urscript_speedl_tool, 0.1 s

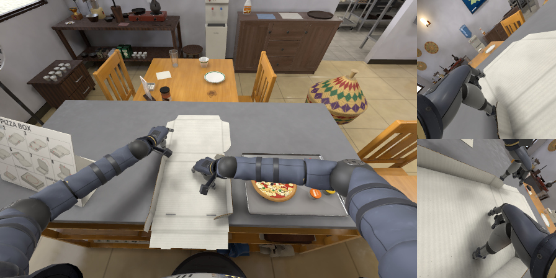R -25 666 335, -1 100 1, -76 -1 65, 70, tips 15 -13 122, 15 102 125, 6 43 74, -10 40 66, -21 39 60. L -190 625 512, 10 93 36, -25 38 -89, 70, tips 14 13 123, 15 -101 125, 6 -44 74, -10 -40 66, -22 -39 59. Base. Camera 680, 0 77 64, 100 0 0

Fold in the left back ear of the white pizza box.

speedl(in_tool([0.000, 0.000, 0.000, 0.00, 0.00, 0.00]), a=5) # right
rq_move(107) # right
set_thumb([0.000, 0.000, 0.000]) # right
set_index([0.000, 0.000, 0.000]) # right
set_middle([0.000, 0.000, 0.000]) # right
set_ring([0.000, 0.000, 0.000]) # right
set_little([0.000, 0.000, 0.000]) # right
speedl(in_tool([0.102, 0.016, -0.009, 0.00, 0.00, 0.00]), a=5) # left
rq_move(70) # left
set_thumb([0.000, 0.000, 0.000]) # left
set_index([0.000, 0.000, 0.000]) # left
set_middle([0.000, 0.000, 0.000]) # left
set_ring([0.000, 0.000, 0.000]) # left
set_little([0.000, 0.000, 0.000]) # left
set_base([0.000, 0.000, 0.00])
